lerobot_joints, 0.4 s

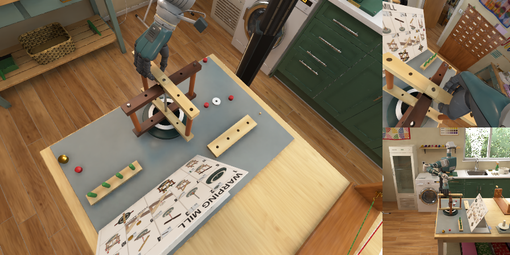R joints 109 84 -121 96 56 -56 68, 521 -519 263, 4 2 -100, 75 -66 1, 27, tips 16 26 124, 21 67 126, 4 67 125, -13 67 121, -28 65 110. Torso joints 899. Base. Camera 909 -408 726, -42 3 -91, -10 99 9
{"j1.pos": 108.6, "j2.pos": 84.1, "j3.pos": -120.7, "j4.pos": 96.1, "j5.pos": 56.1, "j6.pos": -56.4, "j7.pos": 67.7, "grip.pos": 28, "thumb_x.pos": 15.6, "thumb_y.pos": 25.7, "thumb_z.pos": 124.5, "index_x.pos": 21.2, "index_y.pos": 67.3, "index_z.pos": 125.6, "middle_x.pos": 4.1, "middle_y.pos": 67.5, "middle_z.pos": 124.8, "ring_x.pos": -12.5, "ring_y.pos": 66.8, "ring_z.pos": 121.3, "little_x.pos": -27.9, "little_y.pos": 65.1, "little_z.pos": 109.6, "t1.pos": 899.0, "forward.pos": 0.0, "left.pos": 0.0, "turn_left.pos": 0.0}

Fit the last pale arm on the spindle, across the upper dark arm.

{"j1.pos": 108.3, "j2.pos": 83.5, "j3.pos": -120.8, "j4.pos": 96.0, "j5.pos": 55.3, "j6.pos": -57.1, "j7.pos": 68.5, "grip.pos": 12, "thumb_x.pos": 16.2, "thumb_y.pos": 47.9, "thumb_z.pos": 117.4, "index_x.pos": 20.3, "index_y.pos": 54.3, "index_z.pos": 121.8, "middle_x.pos": 3.8, "middle_y.pos": 62.4, "middle_z.pos": 123.1, "ring_x.pos": -12.2, "ring_y.pos": 62.3, "ring_z.pos": 119.9, "little_x.pos": -27.9, "little_y.pos": 65.0, "little_z.pos": 109.6, "t1.pos": 899.0, "forward.pos": 0.0, "left.pos": 0.1, "turn_left.pos": 0.0}
